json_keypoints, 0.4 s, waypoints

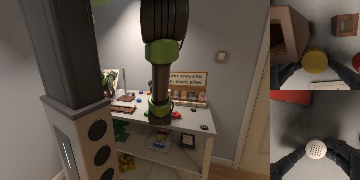R 521 -3 17, 0 0 -100, -91 42 0, 36, tips 0 -26 146, 12 27 147, -12 27 146. L 528 626 23, 0 1 -100, -10 100 1, 41, tips 0 30 145, 12 -28 146, -12 -28 147. Base. Camera -277 -403 478, 73 61 -31, 63 -78 -6
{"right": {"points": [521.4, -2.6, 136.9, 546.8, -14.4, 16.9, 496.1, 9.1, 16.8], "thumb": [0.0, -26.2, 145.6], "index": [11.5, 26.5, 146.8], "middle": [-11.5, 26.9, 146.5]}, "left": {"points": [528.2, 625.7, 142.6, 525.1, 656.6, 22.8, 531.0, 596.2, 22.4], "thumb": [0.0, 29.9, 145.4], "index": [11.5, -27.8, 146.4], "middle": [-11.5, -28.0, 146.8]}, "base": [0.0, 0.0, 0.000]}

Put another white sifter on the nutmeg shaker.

{"right": {"points": [521.6, -3.2, 157.8, 539.1, -11.3, 37.8, 504.2, 4.8, 37.8], "thumb": [0.0, -19.2, 143.6], "index": [11.5, 22.5, 145.8], "middle": [-11.5, 21.9, 145.5]}, "left": {"points": [529.0, 625.3, 163.7, 526.6, 648.5, 43.8, 531.0, 603.6, 43.6], "thumb": [0.0, 24.1, 144.7], "index": [11.5, -24.1, 145.9], "middle": [-11.5, -24.3, 146.2]}, "base": [0.1, 0.0, 0.000]}
